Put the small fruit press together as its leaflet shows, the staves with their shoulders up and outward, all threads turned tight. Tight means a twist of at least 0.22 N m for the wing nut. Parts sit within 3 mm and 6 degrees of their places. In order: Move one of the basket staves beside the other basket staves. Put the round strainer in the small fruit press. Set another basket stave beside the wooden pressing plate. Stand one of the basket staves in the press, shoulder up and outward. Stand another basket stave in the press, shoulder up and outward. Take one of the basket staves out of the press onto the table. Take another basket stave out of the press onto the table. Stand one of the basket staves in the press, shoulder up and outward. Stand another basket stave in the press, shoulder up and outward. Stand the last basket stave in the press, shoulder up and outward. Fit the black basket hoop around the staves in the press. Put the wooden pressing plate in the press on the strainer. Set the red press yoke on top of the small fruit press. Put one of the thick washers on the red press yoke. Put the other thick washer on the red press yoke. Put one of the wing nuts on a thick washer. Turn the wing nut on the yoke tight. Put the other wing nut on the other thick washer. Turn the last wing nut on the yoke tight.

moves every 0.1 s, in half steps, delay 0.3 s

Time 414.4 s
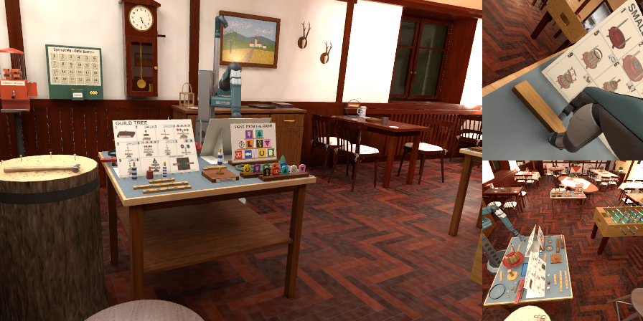C515 R504633845485599494541500409017t515523624i515567625m506543571e490498905

Ri500501500
hold
hold
R496504502
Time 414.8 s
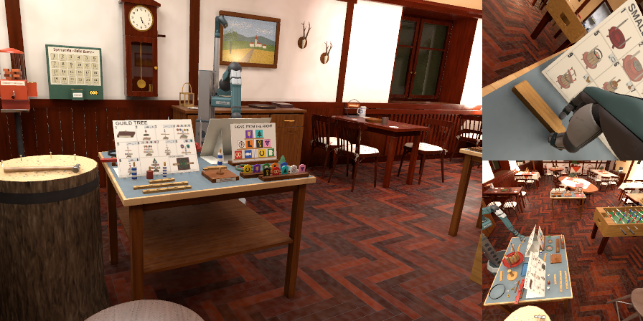C515 R504633845485599494541500409018t515523624i515570625m506543573e490498905

R495508503t500505500i499496500
hold
Ri500496500
R500502500500500500500t500504500i500495500
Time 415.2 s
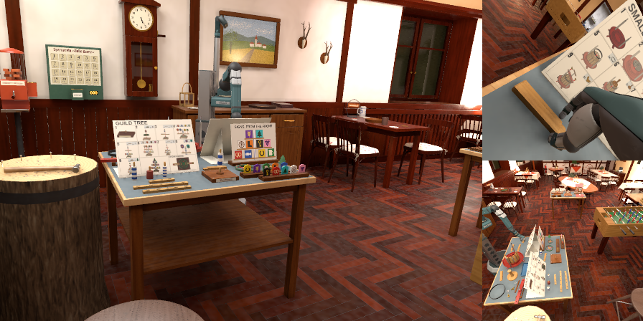C515 R504633845485599494541500409019t515523624i515570625m506543574e490499905

Rt500504500i500495500
Ri500494500
Rt501502499i501497499
Ri501497499m500500498
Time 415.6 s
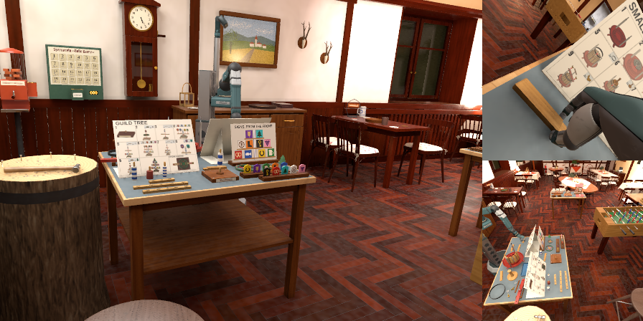C515 R504633845485599493541500409012t515528624i515567626m506543574e490499905

R499502503
R499494503m500500497
R501482502
R505468502
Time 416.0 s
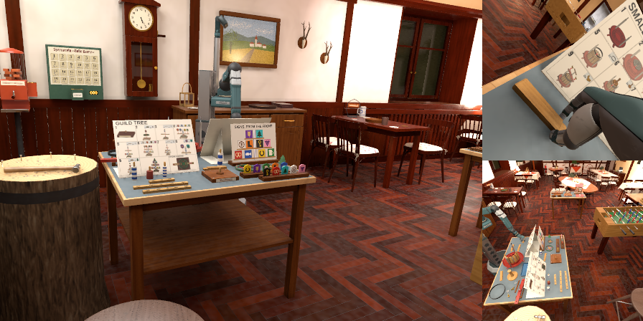C515 R504633845485599493541500409012t515528624i515566626m506543573e490499905

R511456504
R517450507501500497500
R522448509503500496500
R526452512503500496500
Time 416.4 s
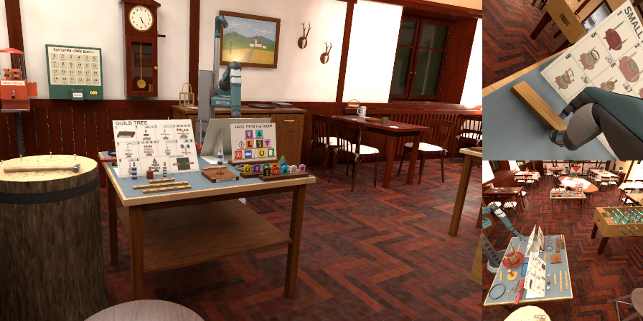C515 R504629846486599493541500409012t516528624i515566626m506543571e490493907

R531454514503500496500
R538458515504500494500
R542464517504500494500
R546470520504500494500
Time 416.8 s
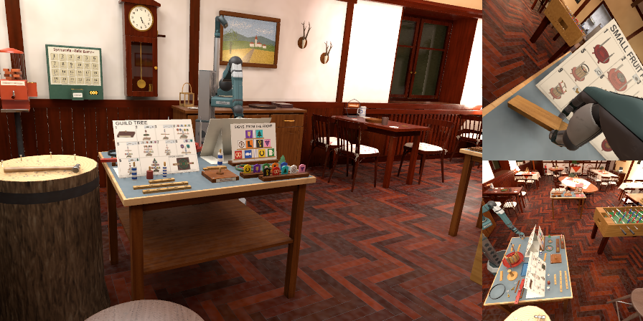C515 R509618848488599495541500409012t516528624i515566626m506543571e491484912

R547474519503500492500
R551482522503500492500
R553488521503500492500
R554496523505500493500
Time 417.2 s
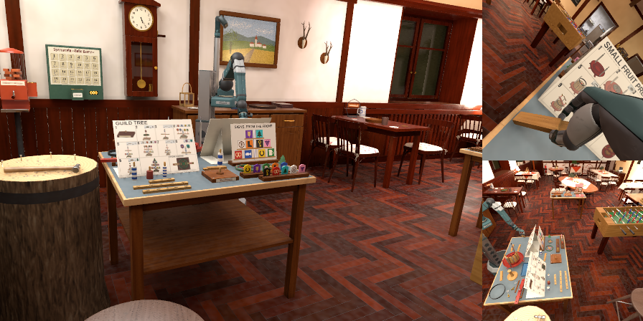C515 R518610852493600497541500409012t516528624i515566626m506543571e495479917

R551500522504500494500
R542502517502500495500
R531504514502500495500
R520502508
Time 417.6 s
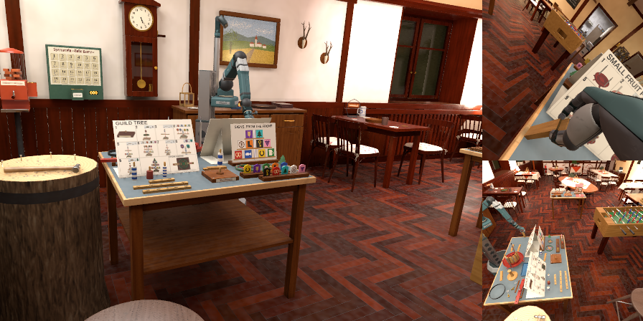C515 R529608857498600500541500409012t516528624i515566626m506543571e500477920

hold
hold
R500500500
R499498498t499504500i500496499m500500499
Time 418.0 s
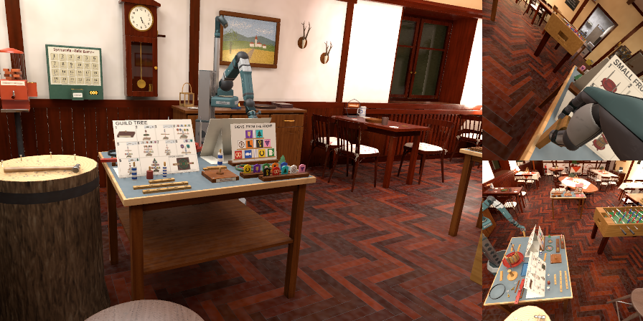C515 R535609859501600501541500409012t516528624i515566626m506543571e502478920

R494480492500502500500t500508499i501492498m500500497
R485464483500504500500t500508498i501491498
R472466471500508500500t500509498i501491498m500500497
R464480462500512500500m500500497
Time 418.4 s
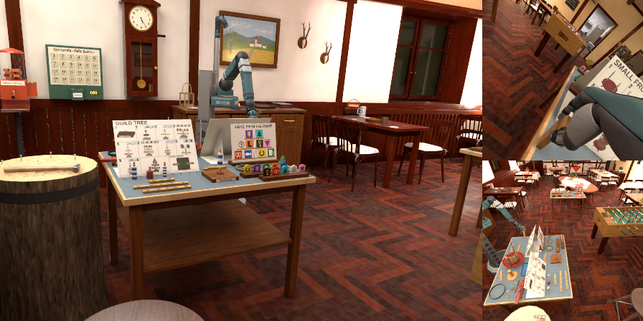C515 R534608859501600501541500409012t515528624i515566625m506543570e501477921

R458486456500512500500m500500497
R456488455500512500500t501509498m500500497
R454488456500512500500
R451490459500512500500
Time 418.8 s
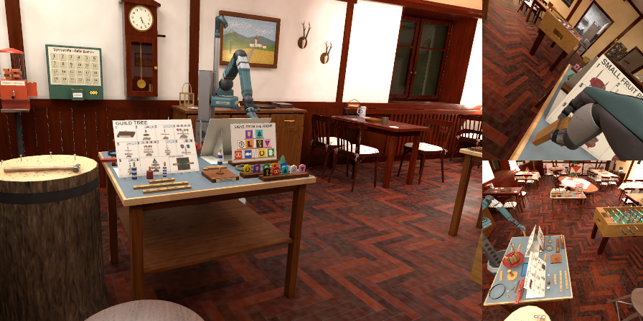C515 R529602852502600501535500406011t515529624i515565625m506544566e497475921

R451490459500512500500m500501499
R449490460500512500500
R448490463500512500500
R448490463499512498500
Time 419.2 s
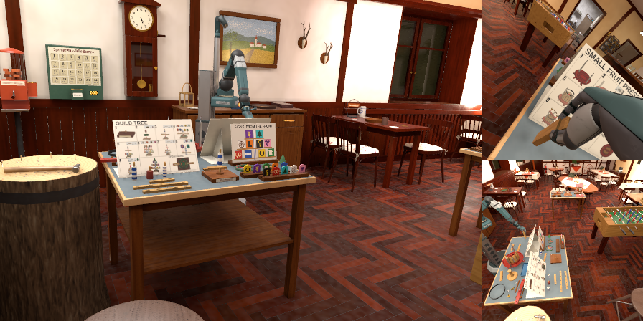C515 R519600843502600501526500403010t515529624i515565625m506544564e492476918

R447490464499512498500
R445490465500512500500
R446490467500510500500
R446490467500510500500
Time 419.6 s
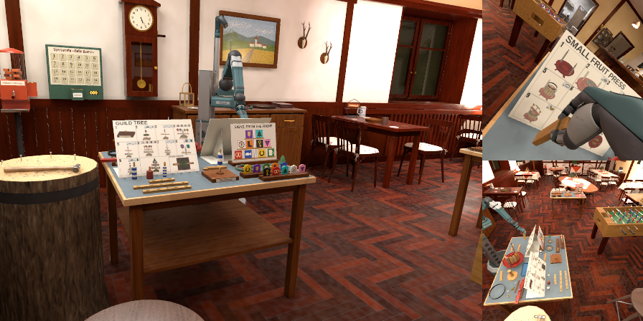C515 R509598835503600501517500401011t515529624i515565625m506544563e486477916

R445490469500512500500
R443490470499512498500
R442490473498512501500
R442490473498510501500
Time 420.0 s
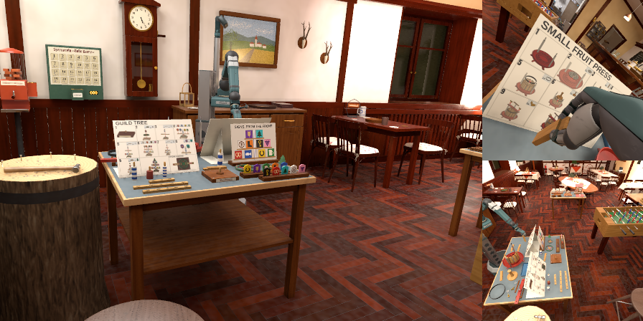C515 R498596827503600501509501400011t515529624i515565625m506544563e481478914

R442490473500510500500
R441490476500512500500
R442490477500512500500
R440490478500510500500
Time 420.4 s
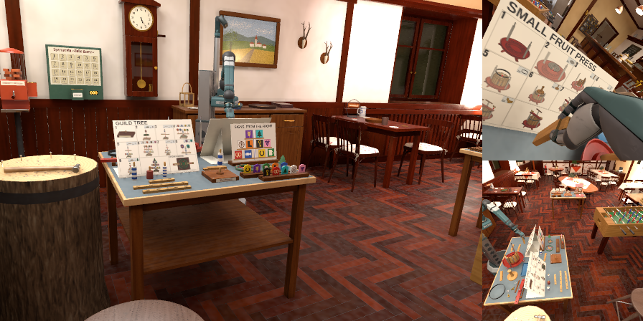C515 R486594821504600500501500400011t515529624i515565625m506544563e476480912

R438490479500510500500
R439490481498510501500
R440490483498510501500
R440492483500512500500
